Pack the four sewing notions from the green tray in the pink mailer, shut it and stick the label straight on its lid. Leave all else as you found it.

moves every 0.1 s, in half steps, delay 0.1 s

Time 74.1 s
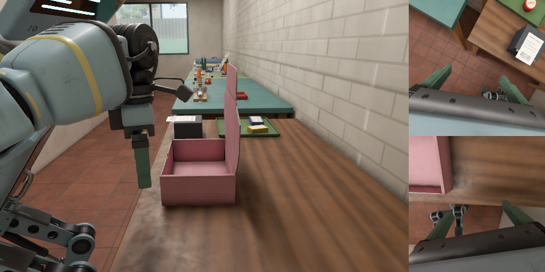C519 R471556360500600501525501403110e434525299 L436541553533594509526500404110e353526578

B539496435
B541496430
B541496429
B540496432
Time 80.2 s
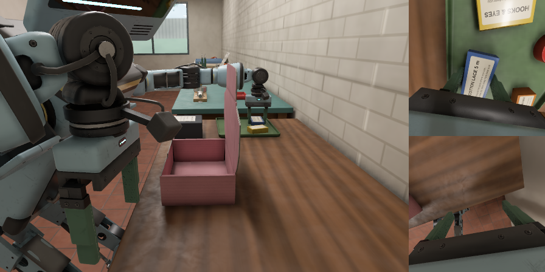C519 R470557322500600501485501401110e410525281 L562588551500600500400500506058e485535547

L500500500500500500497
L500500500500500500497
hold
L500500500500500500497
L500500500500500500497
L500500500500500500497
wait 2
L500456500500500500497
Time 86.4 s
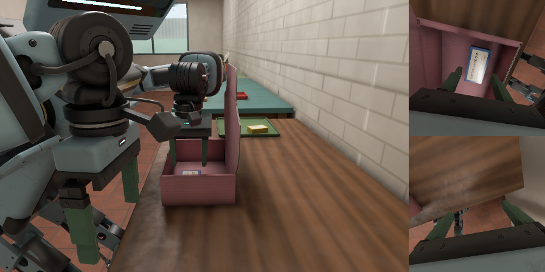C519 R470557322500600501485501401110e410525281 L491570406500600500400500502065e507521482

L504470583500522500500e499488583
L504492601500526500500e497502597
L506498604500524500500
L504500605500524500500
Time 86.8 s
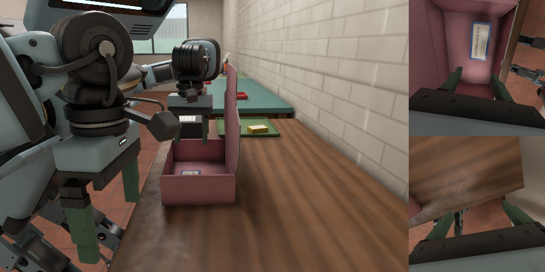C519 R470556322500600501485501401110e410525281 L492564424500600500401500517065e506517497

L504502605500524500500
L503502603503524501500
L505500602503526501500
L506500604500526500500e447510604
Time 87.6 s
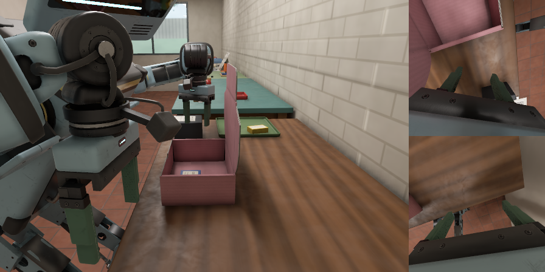C519 R470557322500600501485501401110e410525281 L496564470500600500414500552065e487524543

L553502588500528500500
L568502577502528499500
L577502567502526499500e478506518
L585502559500526500500e492502506
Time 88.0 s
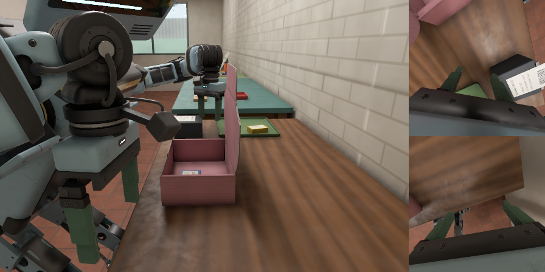C519 R470557322500600501485501401110e410525281 L508564488500600500427500568065e475529555

L590502557500526500500e500498500
L589504555502526499500e508502494
L588502553501526497500e515506489
L590502552501524497500e520504485
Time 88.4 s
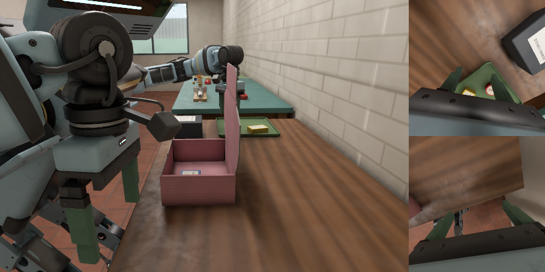C519 R470557322500600501485501401110e410525281 L527565501499600500441500581065e474529556

L591502554501524497500e527498477
L591502554502526499500e528496475
L591504554500526500500
L590504552499526498500
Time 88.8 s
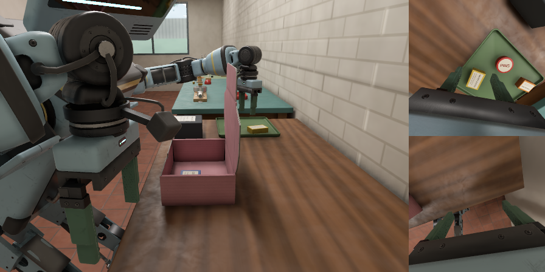C519 R470557322500600501485501401110e410525281 L546565514499600500458500591065e480529551

L584500548501524497500
L552500530501514497500
L520500506
hold
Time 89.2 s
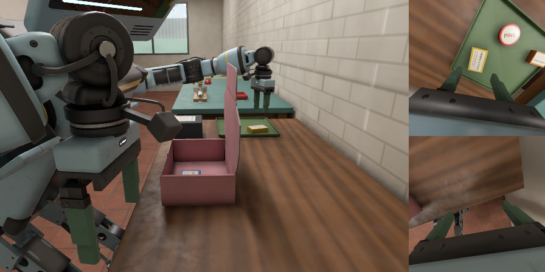C519 R470557322500600501485501401110e410525281 L560566523499600499470501595065e487528544

hold
hold
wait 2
L502498499
hold
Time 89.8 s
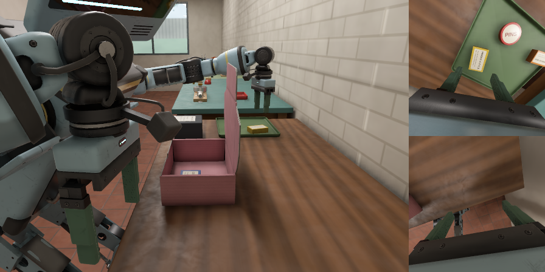C519 R470557322500600501485501401110e410525281 L560566522500600500470500595065e487528544

hold
hold
L492538492
L484576487
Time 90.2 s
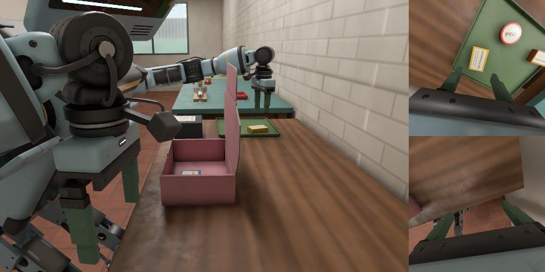C519 R470557322500600501485501401110e410525281 L560566522501600500470501595065e488528543

L484582489
L491568495e490520511
L496558495
L497550499
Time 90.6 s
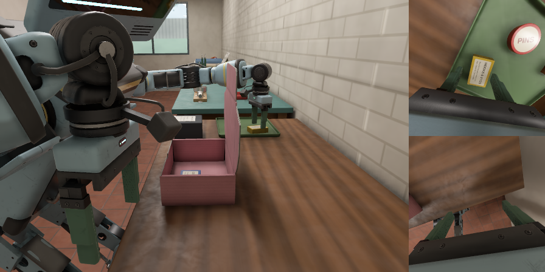C519 R470557322500600501485501401110e410525281 L557583520500600500470500595065e485535546

L498530501
hold
hold
L500500500500500500497
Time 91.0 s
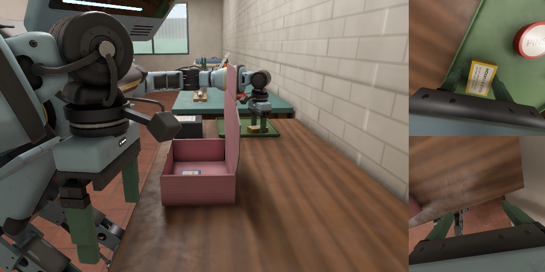C519 R470557322500600501485501401110e410525281 L557588520500600500470500595065e485537547

hold
L500500500500500500497
hold
L500500500500500500497
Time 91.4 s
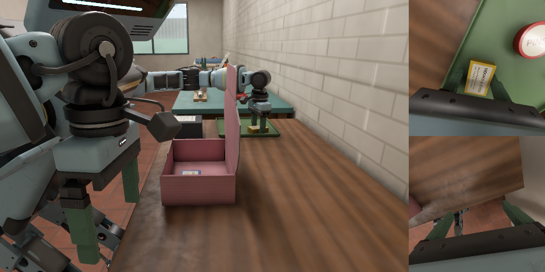C519 R470557322500600501485501401110e410525281 L557588520500600500470500595059e485537547

hold
L500500500500500500497
hold
L500500500500500500497
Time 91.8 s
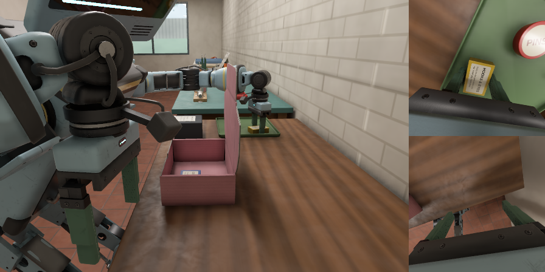C519 R470557322500600501485501401110e410525281 L557588520500600500470500595053e485537547

hold
L500500500500500500497
hold
L500500500500500500497
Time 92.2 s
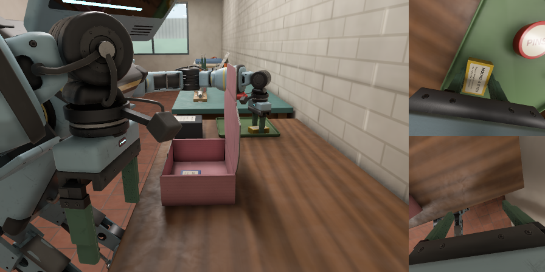C519 R470557322500600501485501401110e410525281 L557588520500600500470500595047e485537547

hold
L500500500500500500497
hold
L500500500500500500497
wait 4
L501500502
hold
hold
hold
L500456500
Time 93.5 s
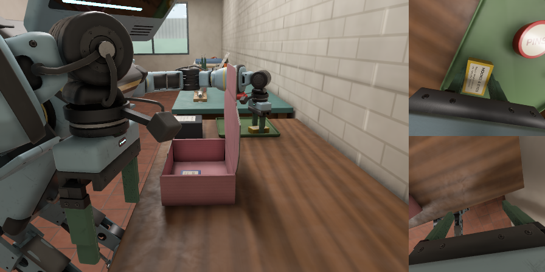C519 R470557322500600501485501401110e410525281 L557588520500600500470500595047e485537547

L497414497
L484402487500496500500
L467416475501490502500e493468505
L450442461500480500500e483476516
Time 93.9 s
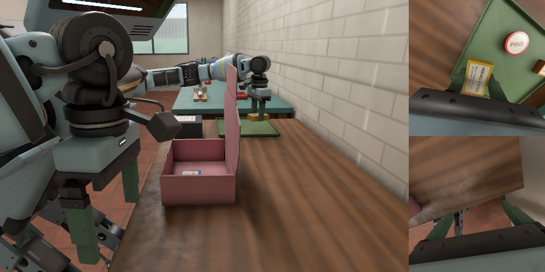C519 R470557322500600501485501401110e410525281 L555572518500600500468500595047e485532547

L434468448500472500500
L424490441501468502500
L422496436500468500500
L417502436499468503500
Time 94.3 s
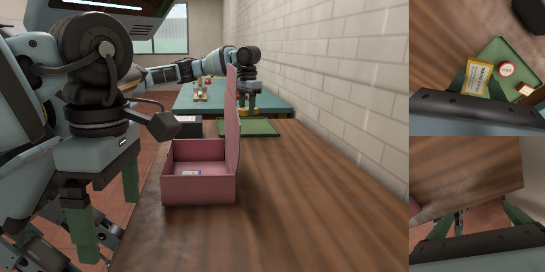C519 R470557322500600501485501401110e410525281 L540565507501600500449500586047e480529551

L417500436499468503500
L417500436498468501500e493496505
L417502436500470500500e498490501
L417500436501470502500
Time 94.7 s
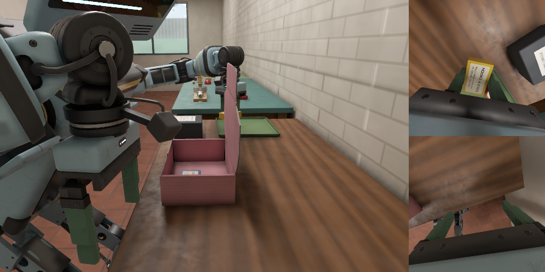C519 R470557322500600501485501401110e410525281 L523565493501600500430501571047e478530553

L419500433499468503500
L421500429498468501500
L427500427498468501500
L434500419499466503500
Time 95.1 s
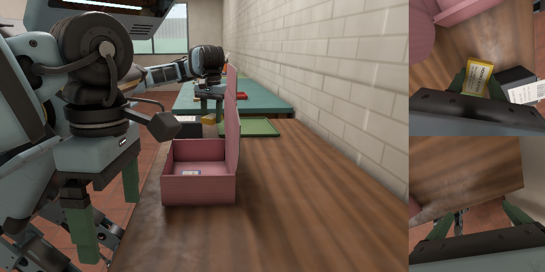C519 R470557322500600501485501401110e410525281 L505565478501600500415501553047e481528550

L445500413499466503500e554480438
L457500405498468501500e557474425
L467500403500466500500
L477500401501466502500
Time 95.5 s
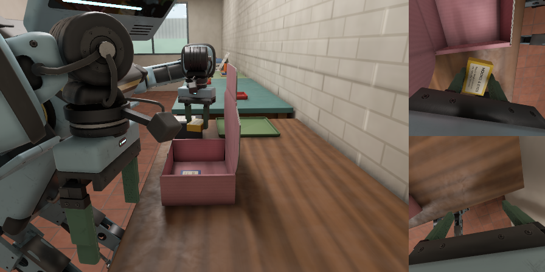C519 R470557322500600501485501401110e410525281 L494565459501600500405501530047e492524538

L487500399498468501500
L490500397498470501500
L491500404498472501500
L494500441500482500500
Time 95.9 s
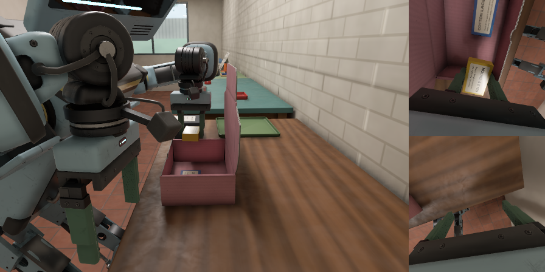C519 R470557322500600500485501401110e410525281 L491565437500600500400500507047e503521515

L498500481
hold
hold
L500538500498500501500e501518508
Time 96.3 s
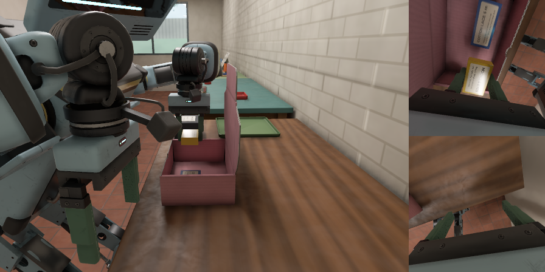C519 R470557322500600501485501401110e410525281 L491566432500600500400500501047e505520507

L500578500e503536507
L501592502
L500582500
L498562501
